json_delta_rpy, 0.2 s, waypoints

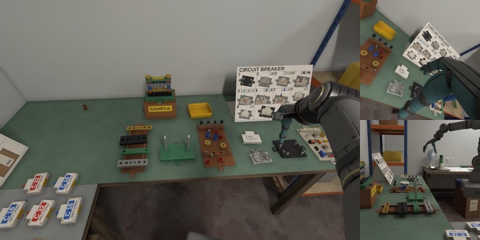R 451 -40 1098, 0 0 -100, 100 0 0, 81, tips 13 -10 103, 18 89 104, 3 90 105. Base. Camera 17 174 1487, 71 17 -69, 23 -97 0

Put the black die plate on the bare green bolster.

{"arm": {"position": {"x": 2.4, "y": 2.3, "z": -0.6}, "rotation": {"roll": -0.1, "pitch": 0.2, "yaw": 0.0}}, "base": {"forward": 18.6, "left": 22.1, "turn_left": 4.1}}
